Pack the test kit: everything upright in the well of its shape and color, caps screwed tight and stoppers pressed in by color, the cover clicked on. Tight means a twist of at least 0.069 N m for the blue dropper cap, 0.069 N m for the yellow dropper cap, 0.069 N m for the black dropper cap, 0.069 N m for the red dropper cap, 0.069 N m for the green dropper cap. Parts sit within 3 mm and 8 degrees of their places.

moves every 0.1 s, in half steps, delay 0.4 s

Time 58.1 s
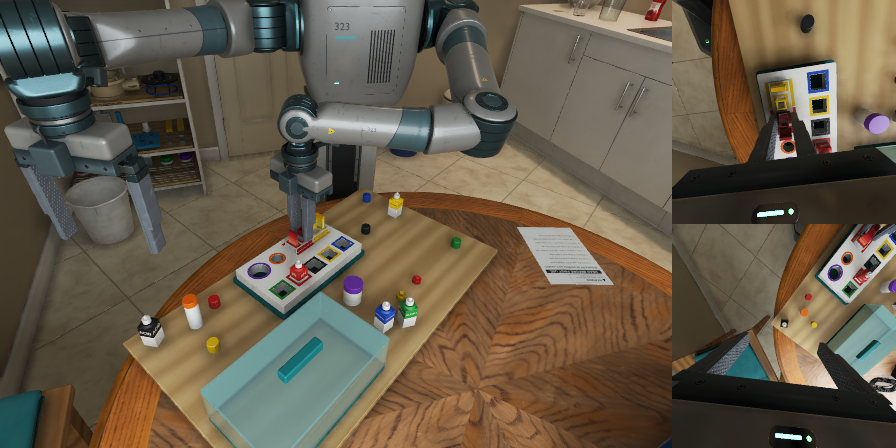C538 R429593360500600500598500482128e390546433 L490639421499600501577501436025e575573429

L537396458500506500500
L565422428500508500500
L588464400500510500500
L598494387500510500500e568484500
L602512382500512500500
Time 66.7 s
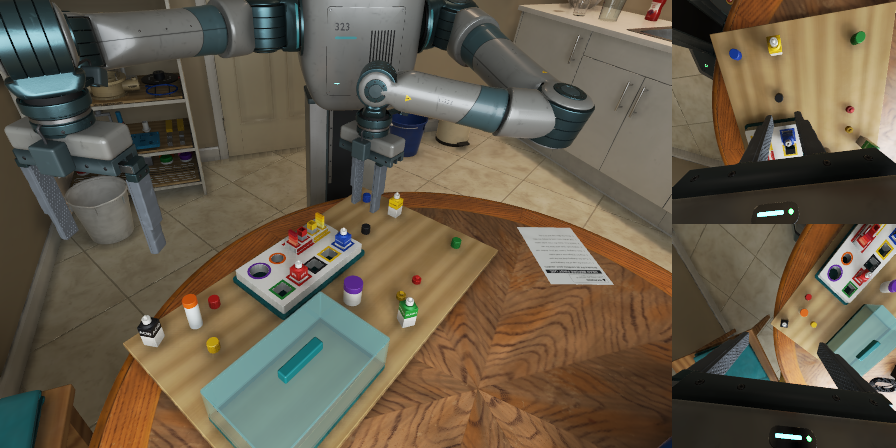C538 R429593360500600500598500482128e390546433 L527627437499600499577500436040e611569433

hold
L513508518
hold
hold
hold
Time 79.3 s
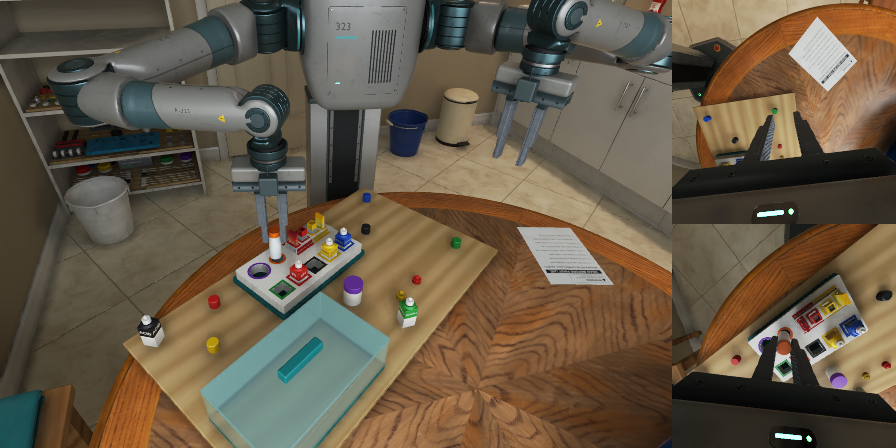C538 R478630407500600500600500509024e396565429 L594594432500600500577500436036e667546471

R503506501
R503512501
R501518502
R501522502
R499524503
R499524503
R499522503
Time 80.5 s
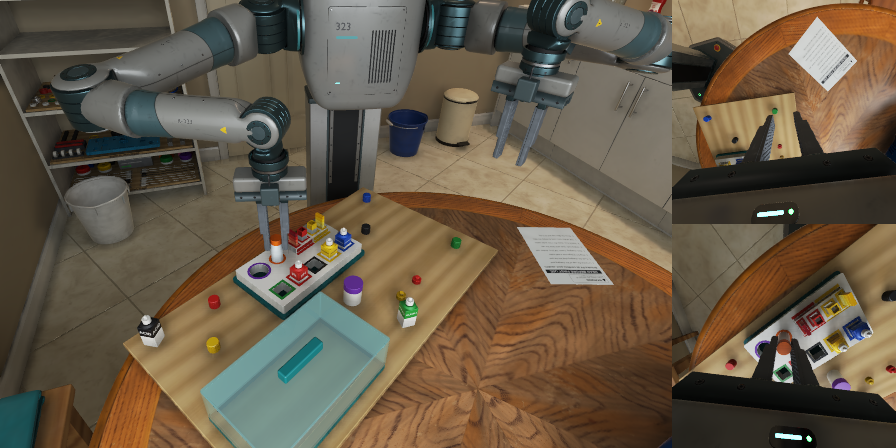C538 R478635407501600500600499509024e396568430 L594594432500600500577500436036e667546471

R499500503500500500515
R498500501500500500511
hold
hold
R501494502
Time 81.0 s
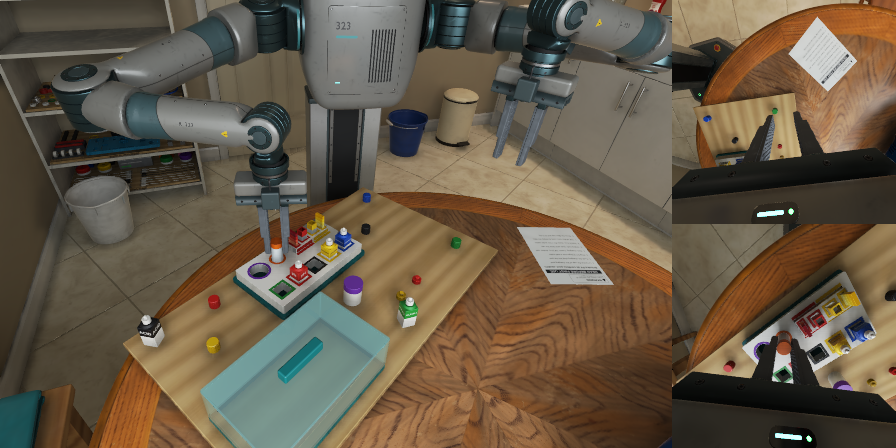C538 R478637407501600499600499509024e396567429 L594594432500600500577500436036e667546471

R501478502
R503454501501500502500
R511416496
R527390487501498502500
R565410469500496500500
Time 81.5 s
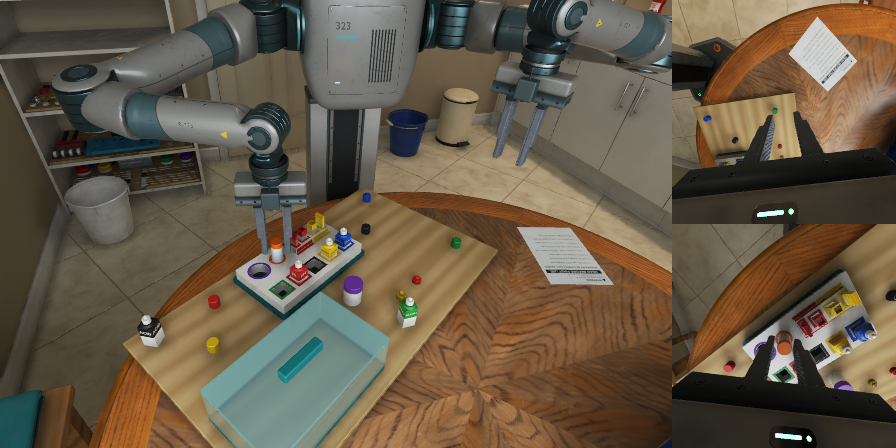C538 R478637407501600500600499509035e396567430 L594594432500600500577500436036e667546471

R603452450500494500517
R633502434500492500500
R646534427500490500500e649520424
R647552426500490500500e652528433
R640560429498490501500e646530446
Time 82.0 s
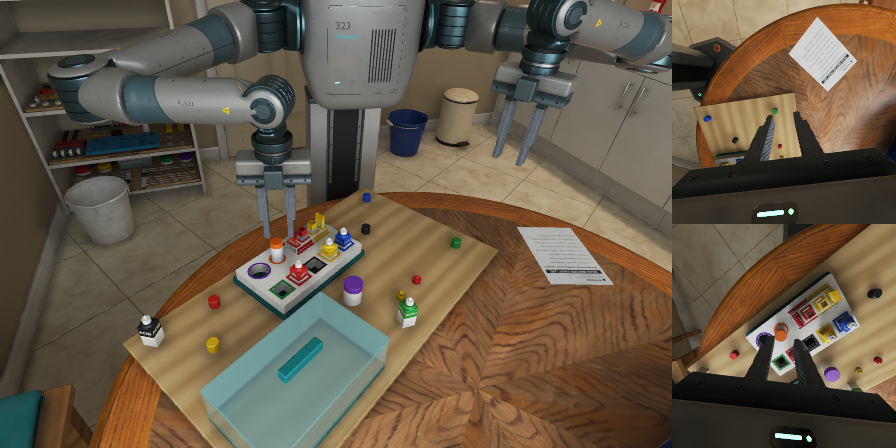C538 R481624405500600500600500510035e399561426 L594594432500600500577500436036e667546471

R612558444e616528462
R579552461497496499500e586530478
R543536479e545520489
R520520490e522512496
Re508508499
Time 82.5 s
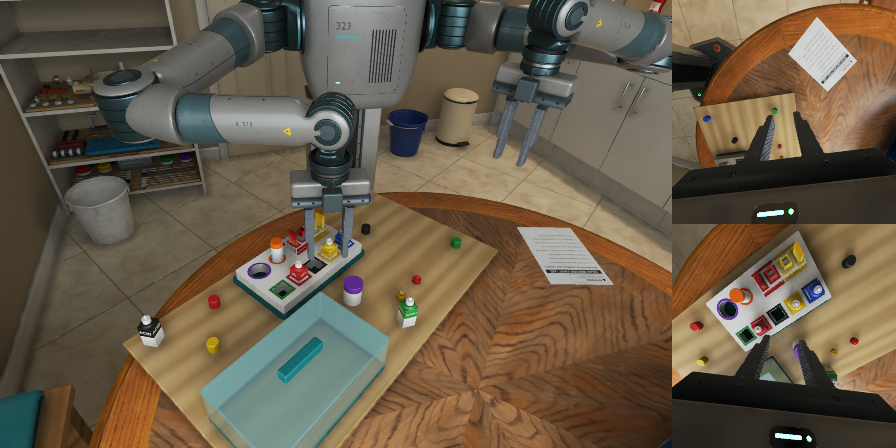C538 R507628392500600501599500516052e425564412 L595594432500600500577500436036e667546471

hold
hold
hold
hold
hold
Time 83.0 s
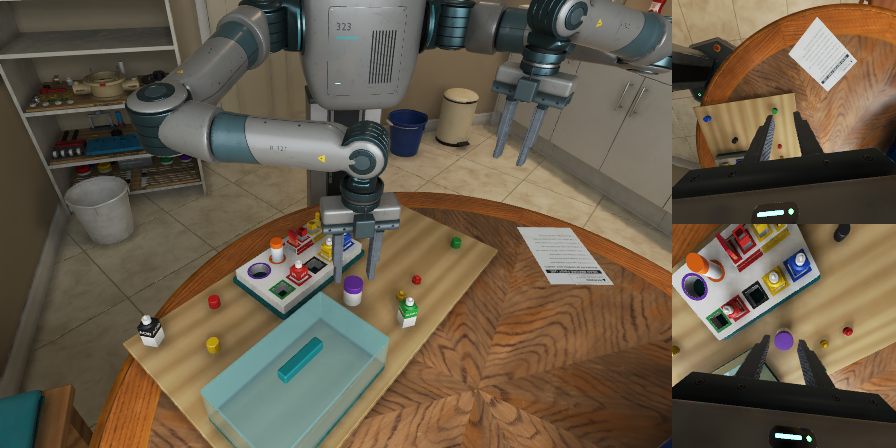C538 R518635387500600500598500517052e436567410 L595594432500600500577500436036e667546471

R497500503
R496500501
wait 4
R499512503
R499528503
R499542503
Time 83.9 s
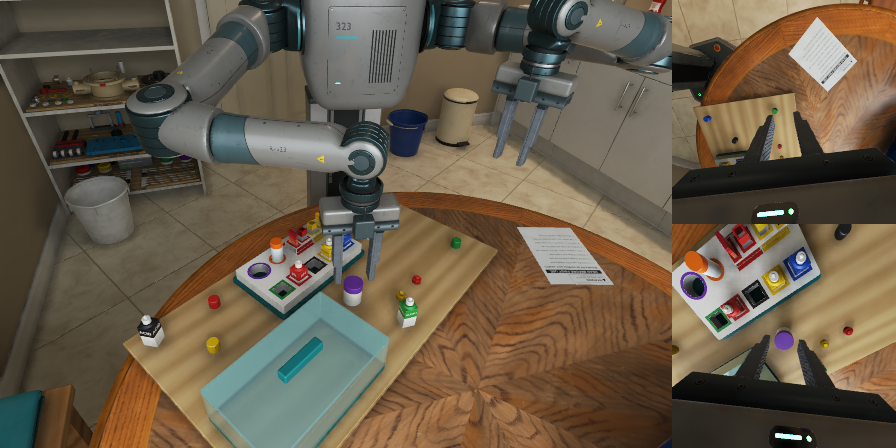C538 R517635387500600500598500517052e436568410 L595594432500600500577500436036e667546471

R498546501
R500534500
hold
hold
hold
hold
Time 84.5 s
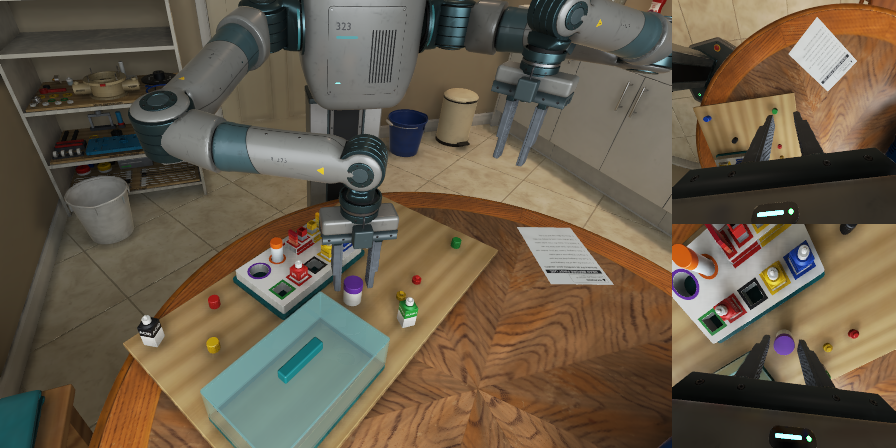C538 R517641387500600500598500517052e436571410 L595594432500600500577500436036e667546471

R498498501500498500475
hold
hold
R499498503
hold
hold
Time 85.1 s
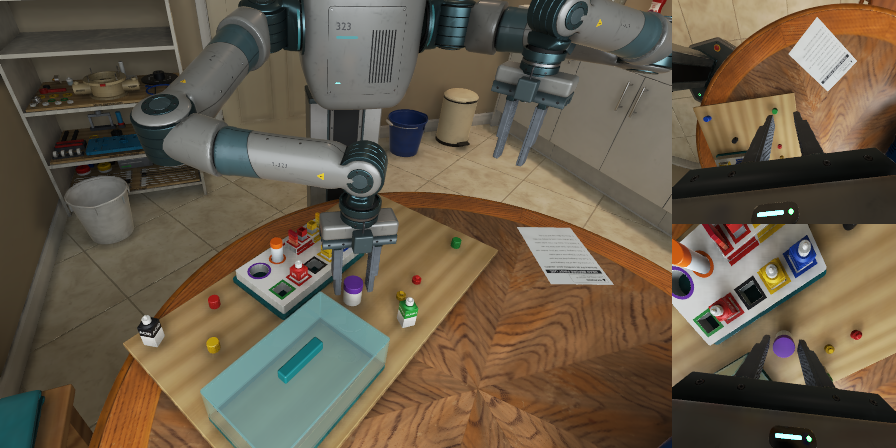C538 R518643387500600500598500518041e436572410 L595594432500600500577500436036e667546471

R499478503
R496454501
R491412504500502500500
R477382507e479432495
R438380517500504500500
R395398527500506500500
R355432536500508500500
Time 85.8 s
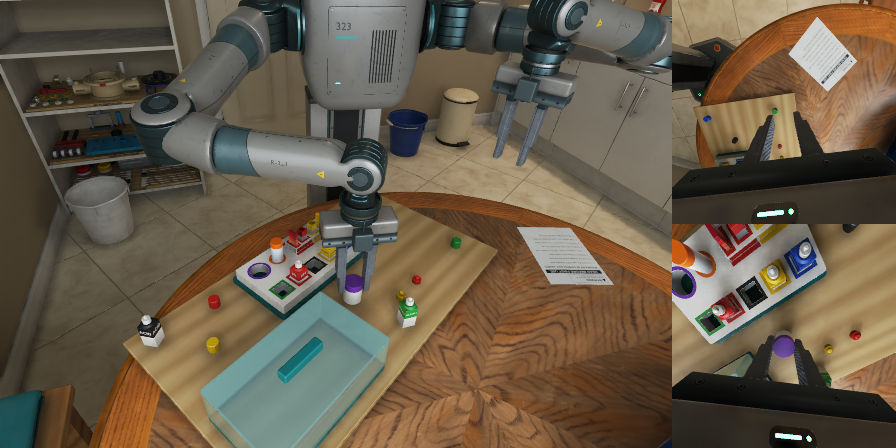C538 R517641387500600500598500518037e436571410 L595594432500600500577500436036e667546471

R336456541502508499500
R326478543503508501500
R328494544503508501500
R348532539501508502500
R377568532501508502500
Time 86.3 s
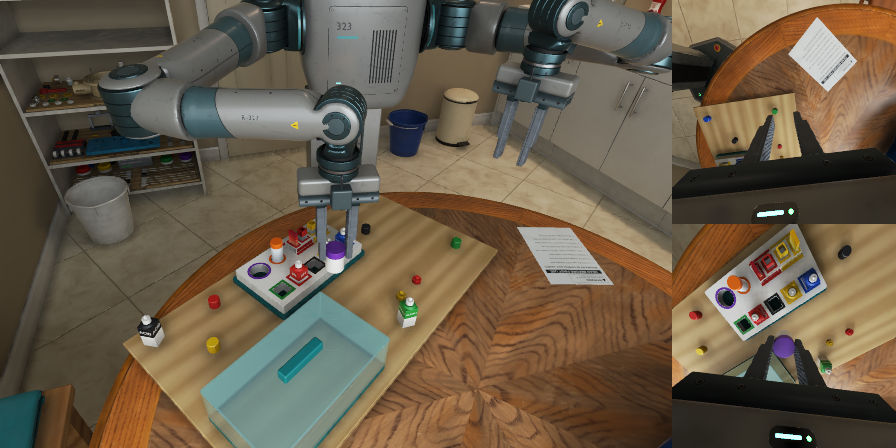C538 R505622389500600499599500515037e423560413 L595594432500600500577500436036e667546471

R421586522e435534555
R456580513e470526529
R483554506e486520514
R495528504e497510503
hold
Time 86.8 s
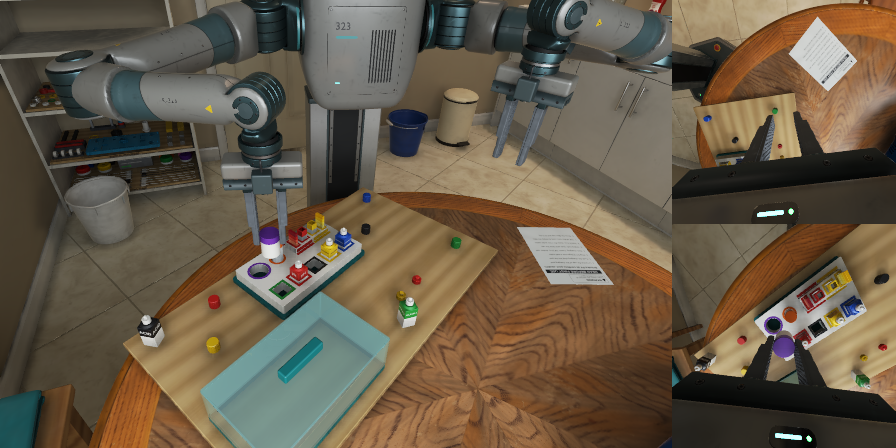C538 R475623396500600500599500510037e396561428 L594594432500600500577500436036e667546471

hold
hold
hold
hold
hold
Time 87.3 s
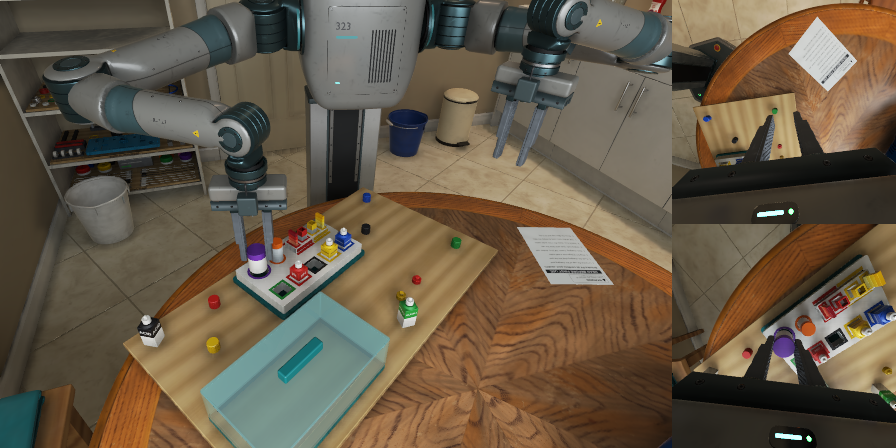C538 R470634398500600500600500509037e392565432 L594594432500600500577500436036e667546471

R503498501
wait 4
R500498500497500499500
R500500500495500498500
R500506500
R501512502496500500500
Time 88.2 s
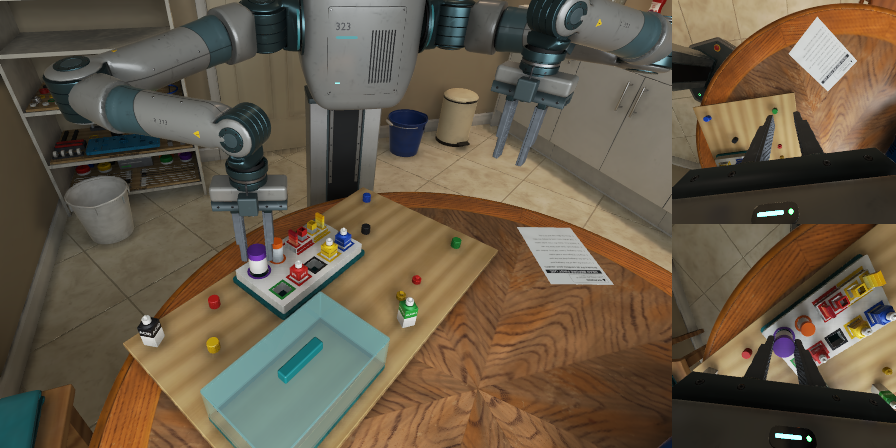C538 R470634398500600500600500509037e392565432 L594594432500600500577500436036e667546471

R501518502
R501522502
R501524502
R501524502
R501522502
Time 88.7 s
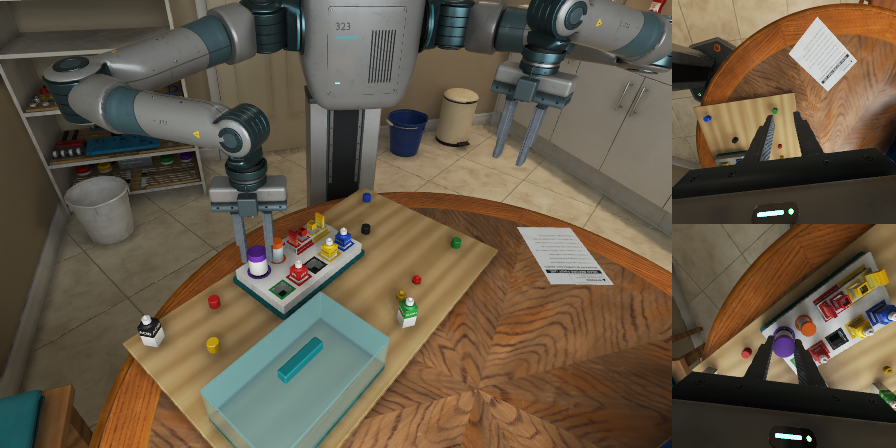C538 R470635398501600498600500509037e392565433 L594594432500600500577500436036e667546471

R500518500
R498512501
hold
hold
hold
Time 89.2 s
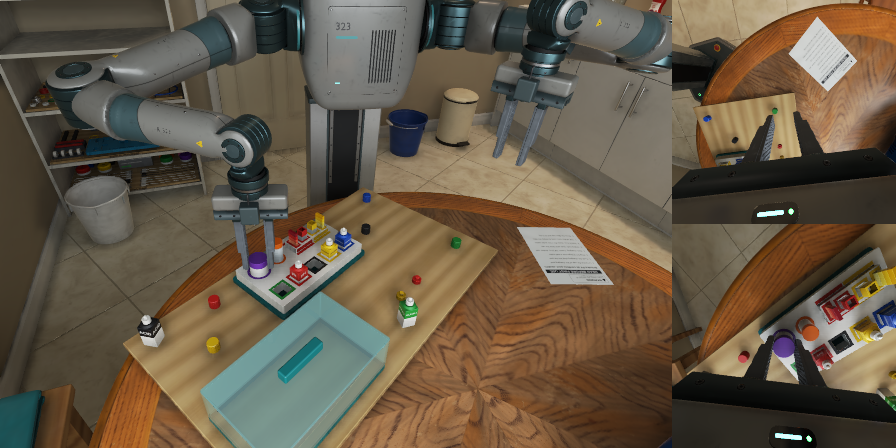C538 R470640398500600497600500509037e392567433 L594594432500600500577500436036e667546471

R501500502500500500514
R501500502500500500511
hold
R501498502
R501494502
R501478502
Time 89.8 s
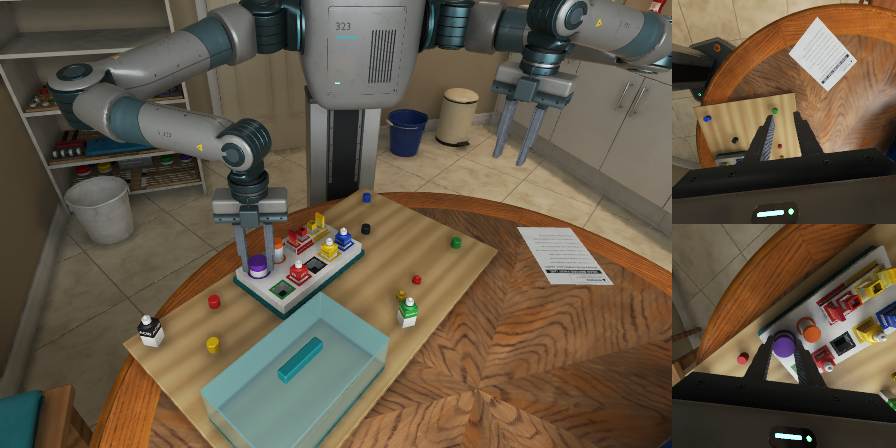C538 R470641398500600498600500509038e392568433 L594594432500600500577500436036e667546471

R498454501
R494416496500502500500
R482388487500506500500
R455396460500510500500
R422424431502516499492
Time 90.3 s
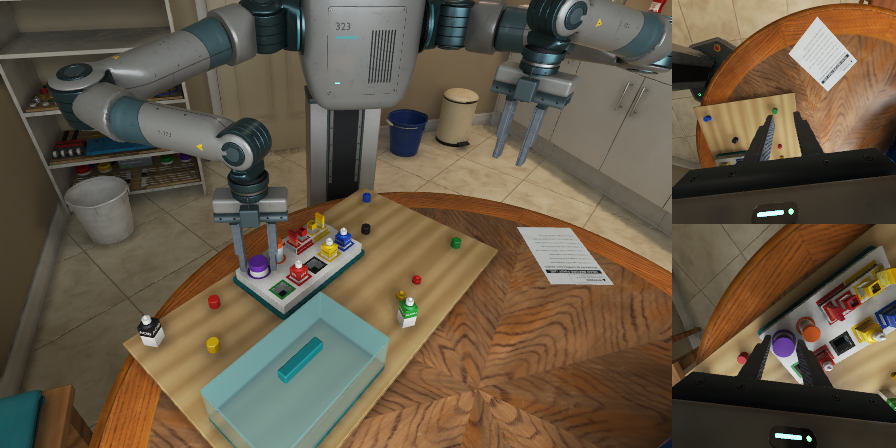C538 R470640397500600498600500509048e392568433 L594594432500600500577500436036e667546471

R396464407503518501500e476476520
R383494395503522501500e479488519
R377512391503522501500e489496511
R374520390501522502500e497502503
R374524390500522500500e503504497
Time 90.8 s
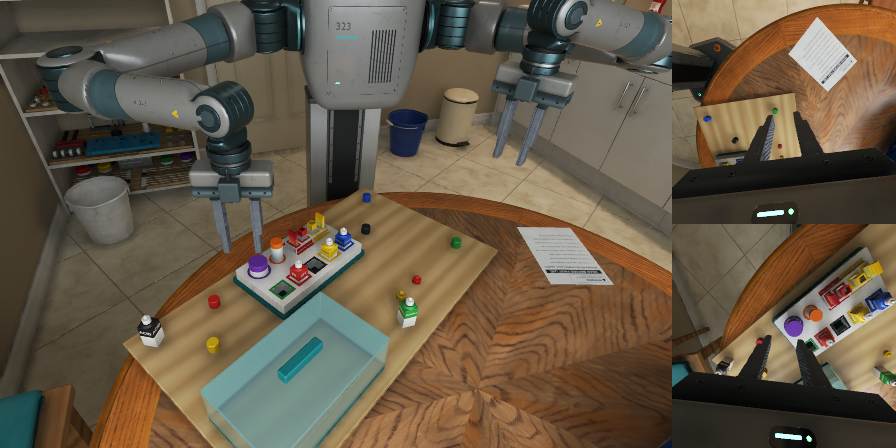C538 R463624391500600498600500503039e389561434 L595594432500600500577500436036e667546471

R380528394500520500500
R403532415498516501500
R430532439499512503500
R459526466
hold
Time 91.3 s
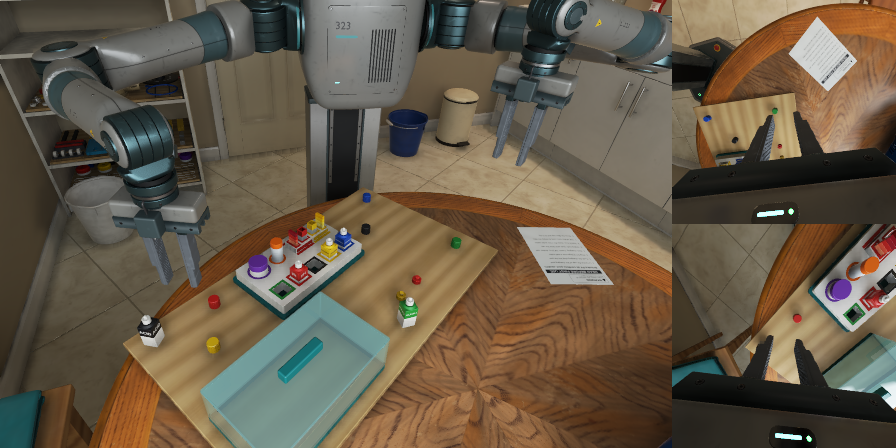C538 R440626370501600500599499489040e387559436 L594594432500600500577500436036e667546471

hold
hold
hold
hold
R503512501
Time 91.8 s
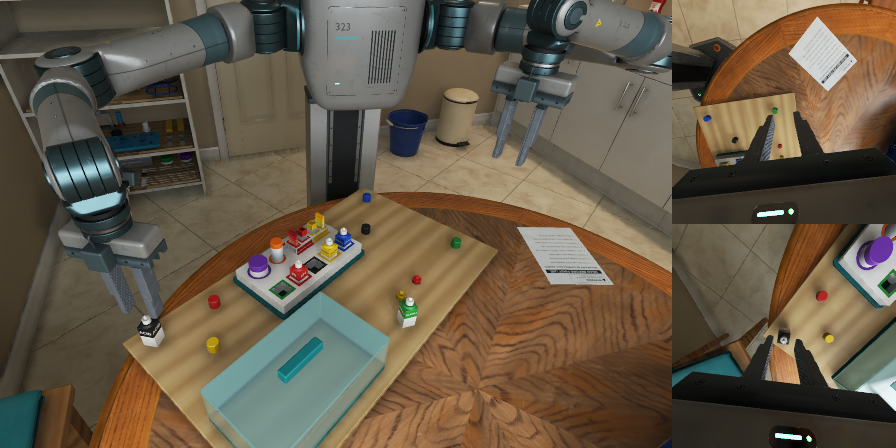C538 R429631360500600501599500483040e388561435 L594594432500600500577500436036e667546471

R503526501
R501546502
R501556502
R501558502
R501552502
R501536502
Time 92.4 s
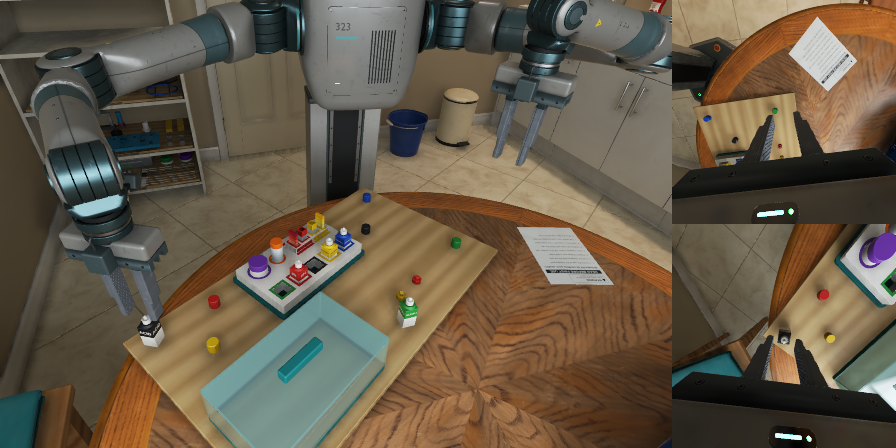C538 R429632359500600500599500483040e389562435 L594594432500600500577500436036e667546471

hold
hold
hold
hold
R501498502500500500475
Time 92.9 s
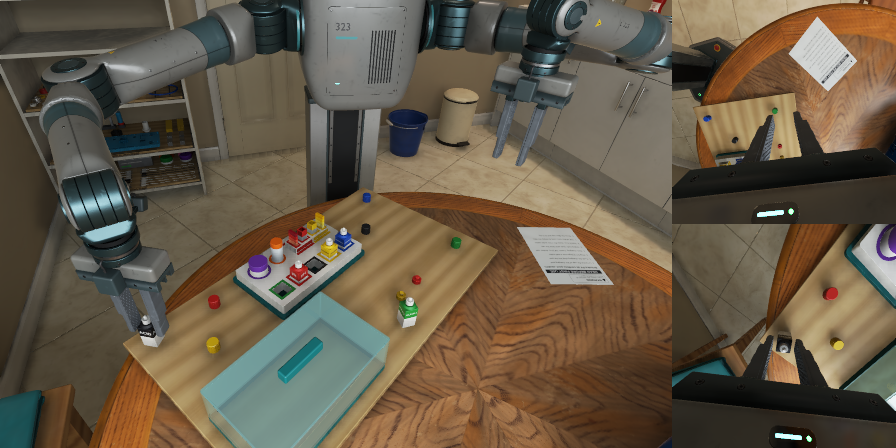C538 R429643359500600500599500483040e390566434 L594594432500600500577500436036e667546471

hold
hold
hold
hold
hold
R510484509500502500500
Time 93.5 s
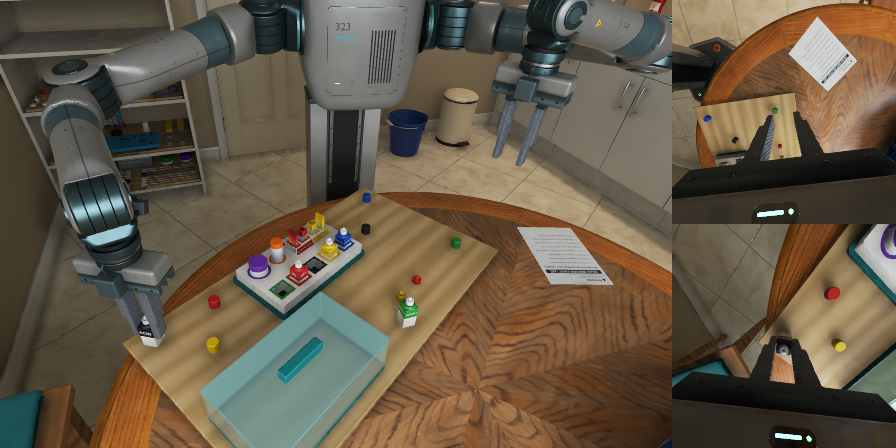C538 R429644359500600500599500483025e390567435 L594594432500600500577500436036e667546471

R526470518500506500500
R560452539500512500500e496480501
R593444559500520500500e502480495
R619440576500524500500e507482491
R634440586500528500500e517488483
R639440590502530499500e525486475
R642440591502530499500
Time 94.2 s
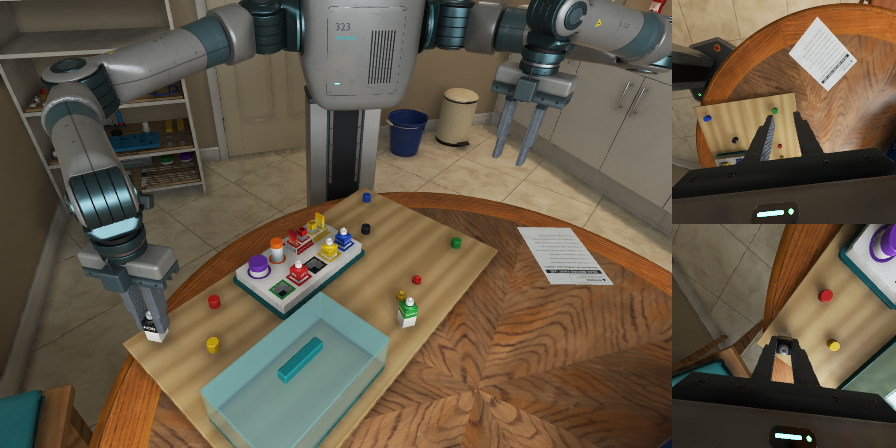C538 R432641361500600500598500480025e389566435 L594594432500600500577500436036e667546471

R644440591502530499500
R645442592502530499500
R645442592502530499500
R645442592502530499500e577488443
R645452592501530497500e590490440
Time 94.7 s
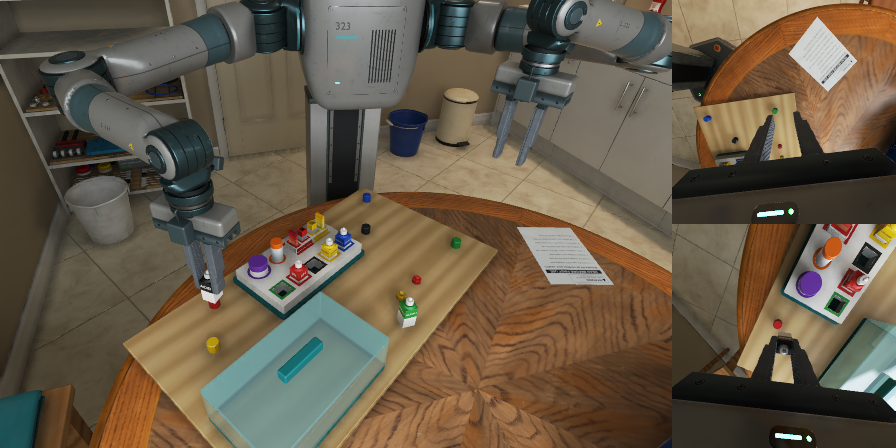C538 R456630376500600499593500463025e391562432 L594594432500600500577500436036e667546471

R639474590500530500500e593492441
R611528573500524500500e577522455
R575578551500518500500
R539600528
R516590515501506497500
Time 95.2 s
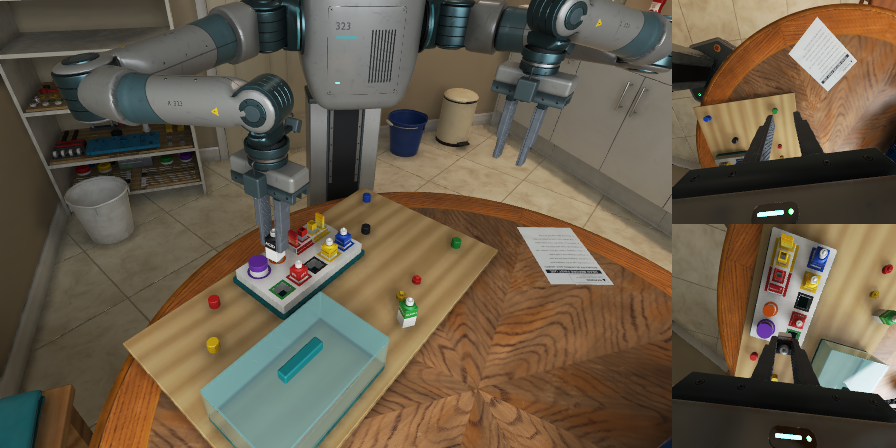C538 R483620393500600500584500446025e404560423 L594594432500600500577500436036e667546471

R505558507
hold
hold
hold
hold
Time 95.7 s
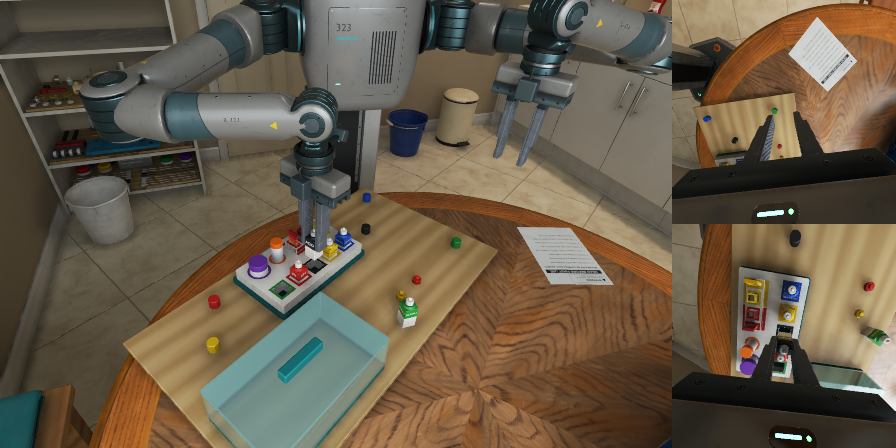C538 R498630402499600500577500436025e415567417 L595594432500600500577500436036e667547471

hold
R499500503
R499502503500498500500
R499508503
R499512503
R501518502
R501522502
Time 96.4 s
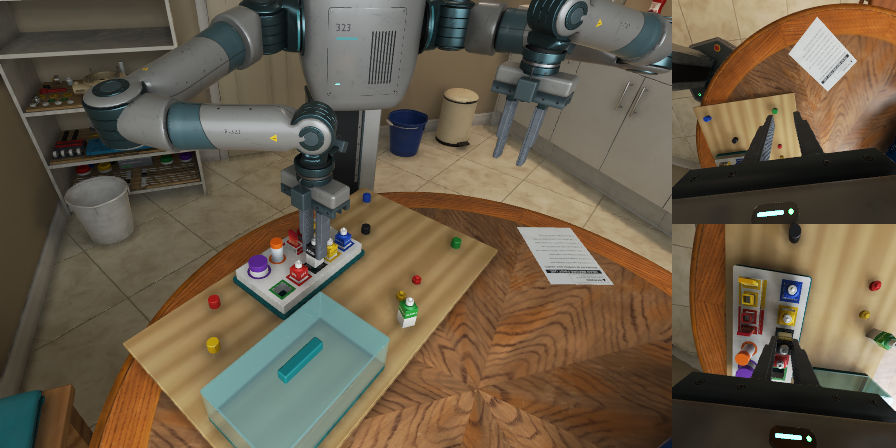C538 R498634403500600500577500436025e414569418 L595594432500600500577500436036e667547471

R501524502
R499524503
R499522503
R499518503
R499512503
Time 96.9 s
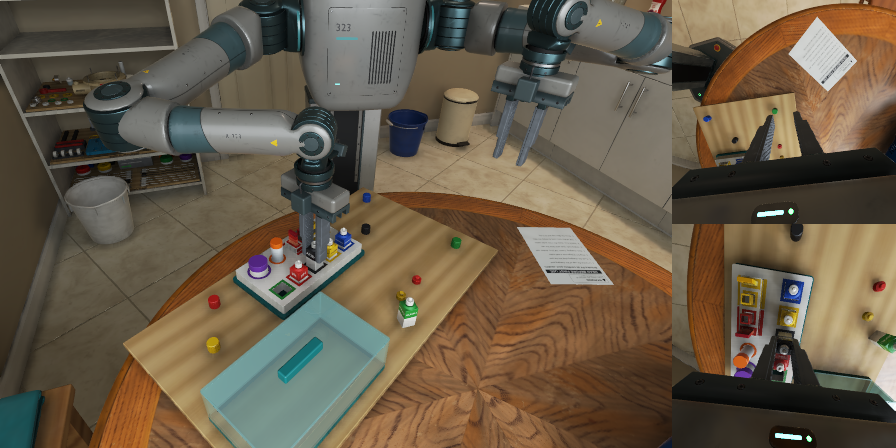C538 R498637403500600500577500437025e414571418 L595594432500600500577500436036e667547471

hold
R501502502
hold
hold
hold
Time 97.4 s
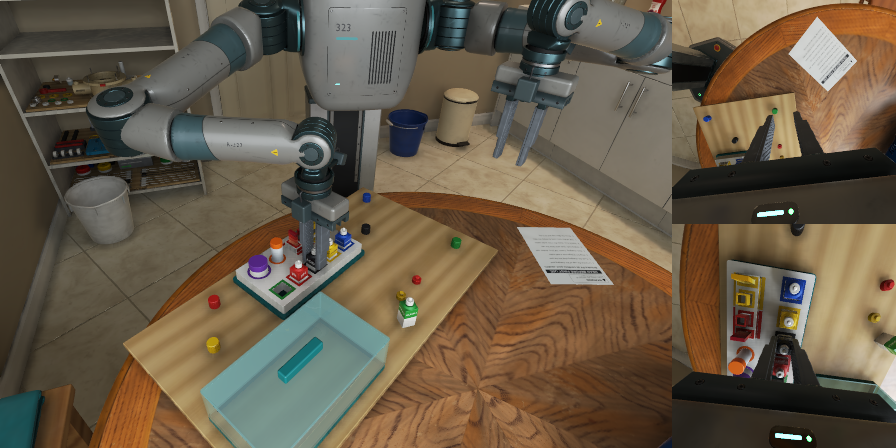C538 R498641403500600500577500437025e414573419 L594594432500600500577500436036e667547471

R499498503500500500515
R499498503500500500511
hold
hold
R500496500500500500504
R500480500
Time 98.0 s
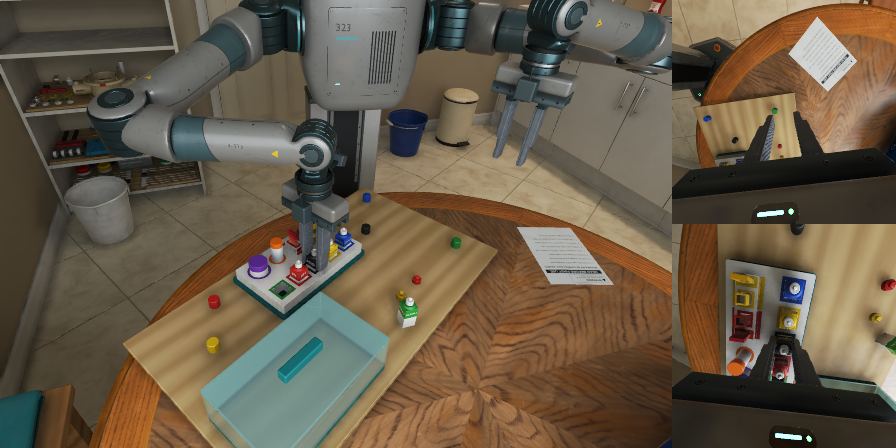C538 R498642403500600500577500437039e414573419 L595594432500600500577500436036e667547471

R500456500
R506418498500492500500
R516390492500482500500e516436481
R549394471500462500500
R581420450500442500500
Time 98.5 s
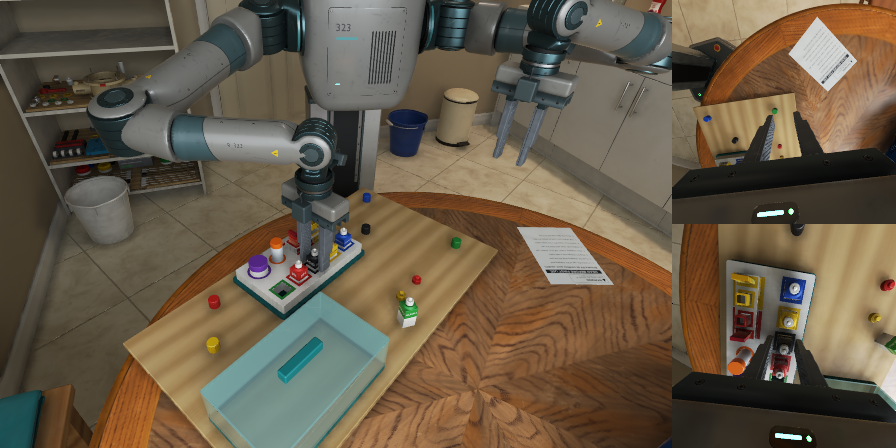C538 R498641403500600500577500437040e414573418 L595594432500600500577500436036e667547471

R613460431500428500500
R628490421500420500500
R633508417500418500500
R634518414497418499500
R632522415497418499500
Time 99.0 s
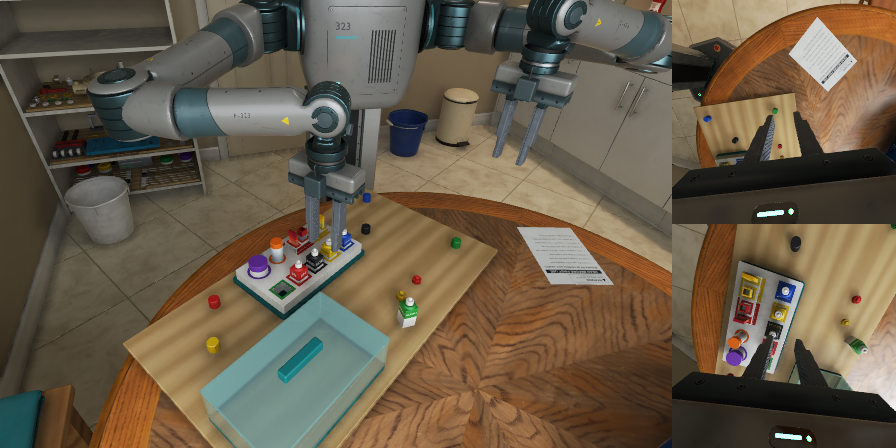C538 R505624398500600500588500453040e420564414 L594594432500600500577500436036e667546471

R627526419497420499500
R603530435497434499500
R576532454497452499500
R543526473497472499500
hold
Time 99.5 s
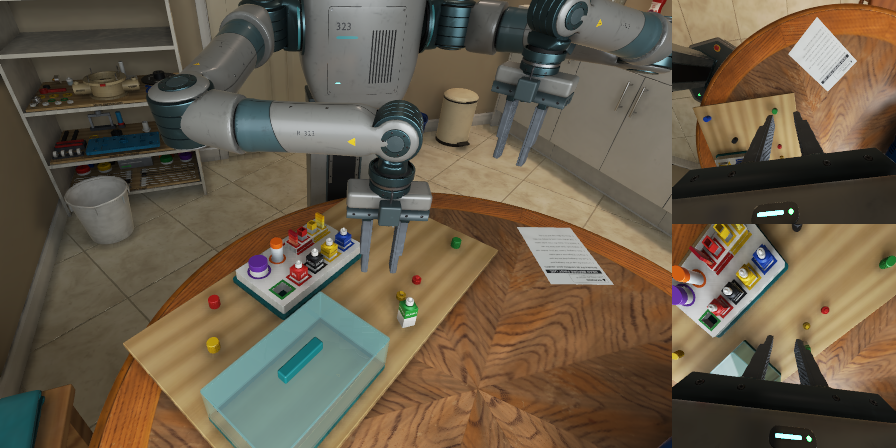C538 R531626382500600501600500505040e446563407 L595594432500600500577500436036e667546471

hold
R500502500497498499500
hold
hold
hold
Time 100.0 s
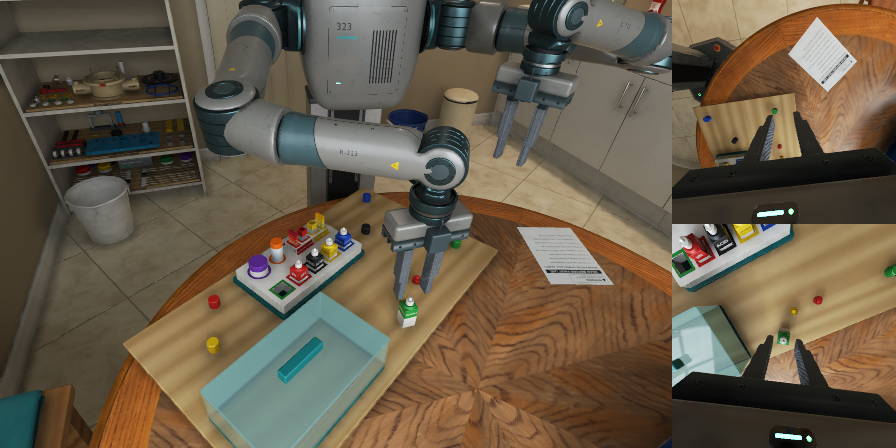C538 R543631374500600501595500531040e464564406 L595594432500600500577500436036e667546471

hold
R496498501
R494498502
hold
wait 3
R497512499e504502500
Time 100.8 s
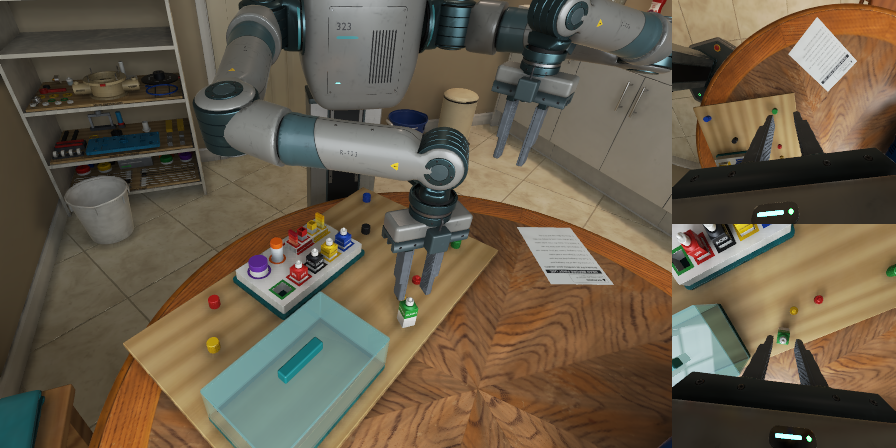C538 R543631374500600500595500531040e464564406 L595594432500600500577500436036e667546471

R499526498500498500500
R497544499
R498556501
R498558501
R498554501
R498536501
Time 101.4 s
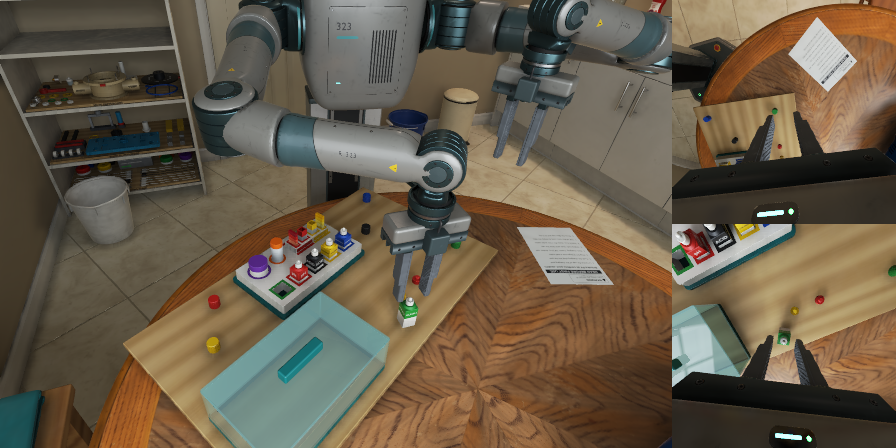C538 R543632374500600500595500532040e464565406 L595594432500600500577500436036e667546471

hold
hold
hold
R497500503
R497500503500500500475
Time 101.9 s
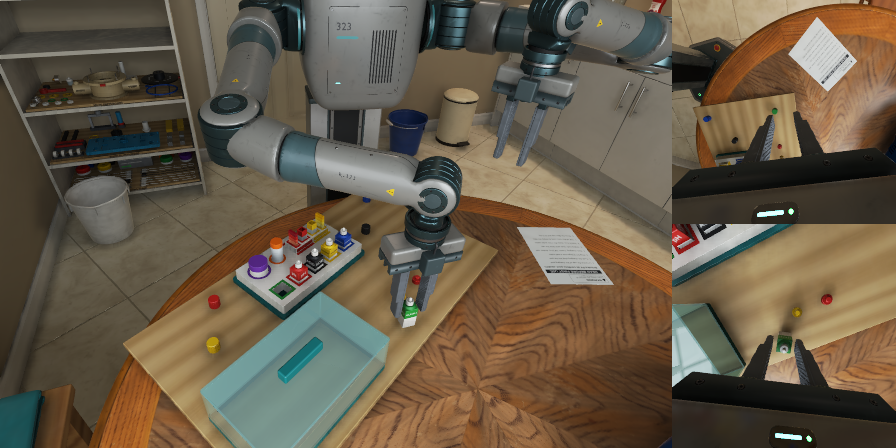C538 R543643374500600500595500532040e464570407 L595594432500600500577500436036e667546471

hold
hold
hold
hold
hold
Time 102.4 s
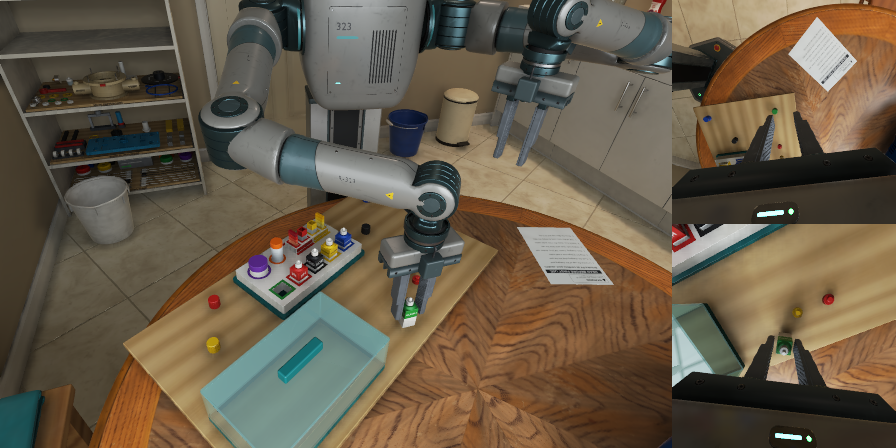C538 R543644374500600500595500532025e464571407 L595594432500600500577500436036e667546471

R486484503499506498500
R471468507499514498500
R432452513499534498500
R393442522500552500500e394474502
R361438528500566500500e362470510
R343434532503574501500
R338434534503576501500
R334436536503578501500
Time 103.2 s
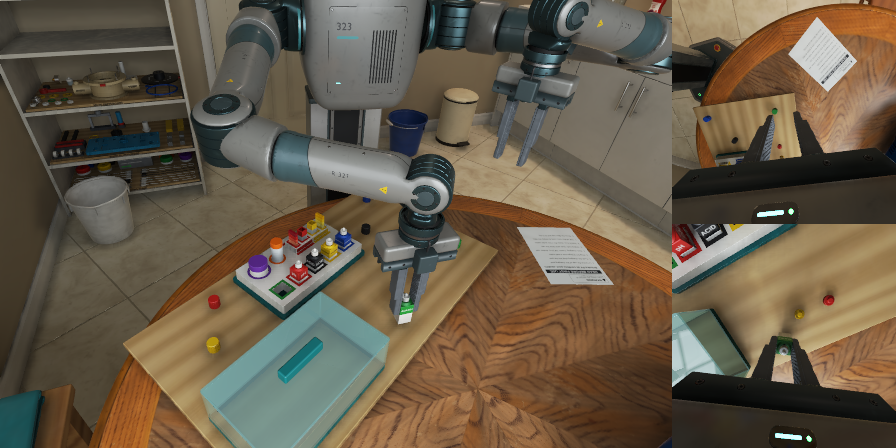C538 R539641374500600500596500526025e460570407 L595594432500600500577500436036e667546471

R332438536503578501500
R336448535502578499500
R352488533502574499500e374492557
R376532528501564502500
R417562519501544502500
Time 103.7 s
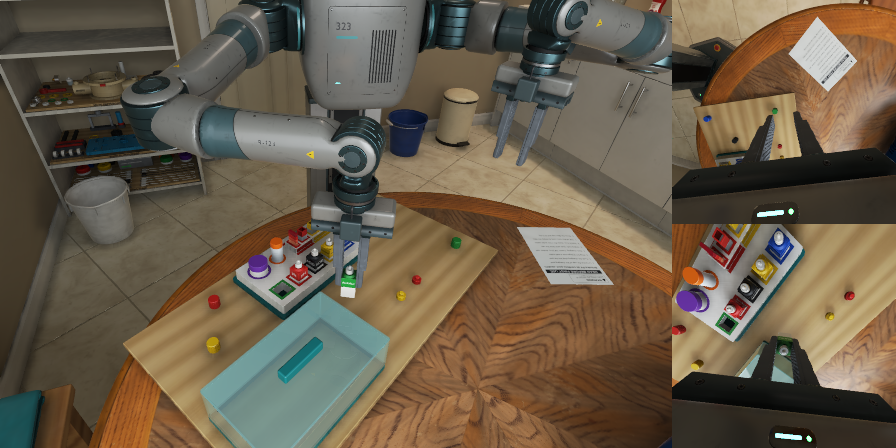C538 R512629380500600499598500481025e432564410 L595594432500600500577500436036e667546471

R455568511501526502500
R481548505
hold
R497510503
hold
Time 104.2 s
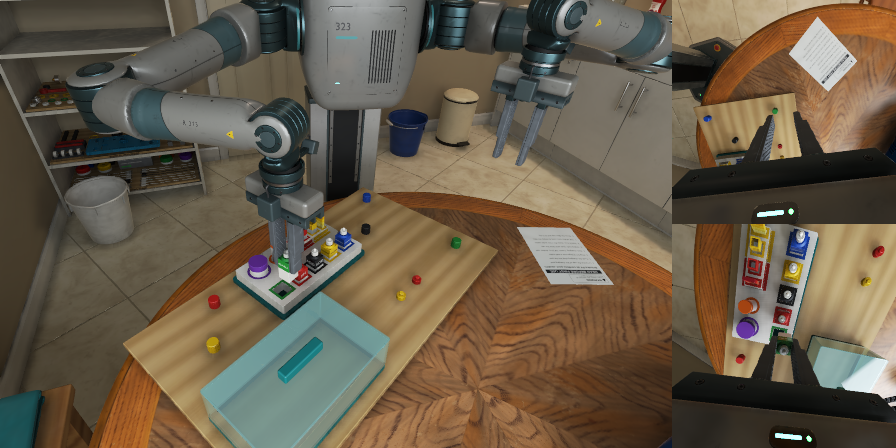C538 R485628385500600500580500440025e408564420 L594594432500600500577500436036e667546471

hold
hold
hold
hold
R501498502
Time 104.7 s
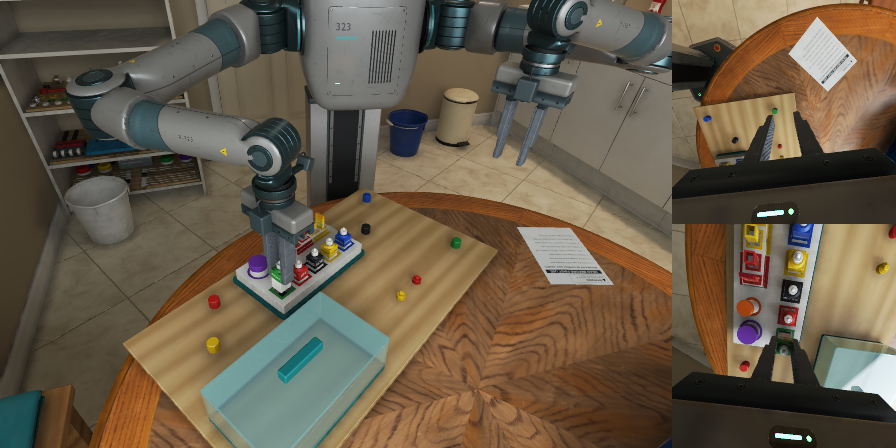C538 R483634385500600500577500436025e406567422 L594594432500600500577500436036e667546471

R503498501
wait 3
R501498502500498500500
R499500503
R499506503
R499514503
R498520501
